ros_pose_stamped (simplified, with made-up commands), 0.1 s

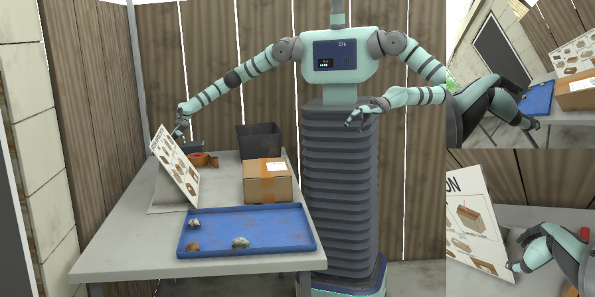R 327 -671 146, 54 63 -55, 38 -77 -51, 40, tips 13 13 105, 18 66 105, 4 66 105. L 388 133 267, 26 -51 -82, -77 41 -50, 66, tips 12 0 105, 17 -78 107, 3 -78 105. Base. Camera 2099 444 660, -87 -43 -25, -43 90 -8
right_pose: {position: {x: 0.3272, y: -0.6709, z: 0.1459}, orientation: {x: -0.877, y: -0.088, z: -0.340, w: 0.327}}
right_gripper: {position: 0.0402}
right_thumb: {thumb_x: 0.0127, thumb_y: 0.0129, thumb_z: 0.1045}
right_index: {index_x: 0.0179, index_y: 0.0658, index_z: 0.1054}
right_middle: {middle_x: 0.0036, middle_y: 0.0656, middle_z: 0.1050}
left_pose: {position: {x: 0.3879, y: 0.1328, z: 0.2675}, orientation: {x: 0.456, y: -0.839, z: 0.298, w: 0.006}}
left_gripper: {position: 0.0660}
left_thumb: {thumb_x: 0.0124, thumb_y: 0.0005, thumb_z: 0.1047}
left_index: {index_x: 0.0173, index_y: -0.0779, index_z: 0.1073}
left_middle: {middle_x: 0.0031, middle_y: -0.0784, middle_z: 0.1054}
base: {forward: 0.0000, left: 0.0000, turn_left: 0.000}

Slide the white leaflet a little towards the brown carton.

right_pose: {position: {x: 0.3324, y: -0.6645, z: 0.1410}, orientation: {x: -0.877, y: -0.088, z: -0.340, w: 0.327}}
right_gripper: {position: 0.0399}
right_thumb: {thumb_x: 0.0129, thumb_y: 0.0129, thumb_z: 0.1040}
left_pose: {position: {x: 0.3878, y: 0.1328, z: 0.2675}, orientation: {x: 0.456, y: -0.838, z: 0.298, w: 0.006}}
left_gripper: {position: 0.0663}
left_thumb: {thumb_x: 0.0125, thumb_y: 0.0004, thumb_z: 0.1047}
left_index: {index_x: 0.0178, index_y: -0.0818, index_z: 0.1056}
left_middle: {middle_x: 0.0029, middle_y: -0.0785, middle_z: 0.1059}
base: {forward: -0.0001, left: -0.0001, turn_left: 0.000}
